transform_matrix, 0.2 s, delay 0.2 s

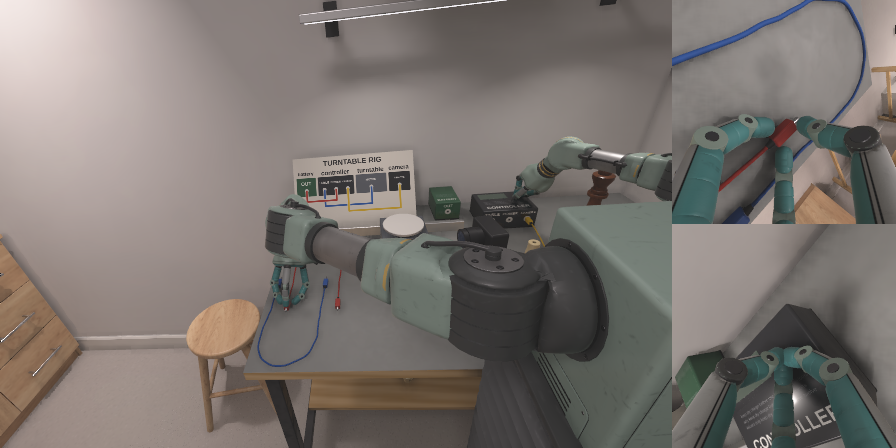R 798 -157 85, 59 16 -79, -77 -20 -61, 0, tips 0 -6 147, 5 2 146, -5 3 146. L 398 573 19, -59 10 -80, -81 -9 58, 26, tips 0 22 147, 17 -9 145, -19 -11 147. Base. Camera -232 342 629, 85 11 -51, 6 -99 -10
right matrix: 0.253 -0.768 0.588 0.798 -0.967 -0.200 0.155 -0.157 -0.001 -0.608 -0.794 0.085; gripper: 0.000; thumb: 0.000 -0.006 0.147; index: 0.005 0.002 0.146; middle: -0.005 0.003 0.146
left matrix: 0.013 -0.808 -0.589 0.398 -0.991 -0.089 0.100 0.573 -0.133 0.582 -0.802 0.019; gripper: 0.026; thumb: 0.000 0.022 0.147; index: 0.017 -0.009 0.145; middle: -0.019 -0.011 0.147
base: 0.000 0.000 0.000

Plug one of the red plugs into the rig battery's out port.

right matrix: 0.254 -0.774 0.580 0.798 -0.967 -0.202 0.154 -0.155 -0.002 -0.600 -0.800 0.075; gripper: 0.033; thumb: 0.000 0.019 0.130; index: -0.024 -0.014 0.122; middle: 0.023 -0.013 0.122
left matrix: 0.013 -0.806 -0.591 0.397 -0.991 -0.089 0.100 0.574 -0.134 0.585 -0.800 0.016; gripper: 0.005; thumb: 0.000 0.010 0.147; index: 0.009 -0.006 0.147; middle: -0.009 -0.005 0.147
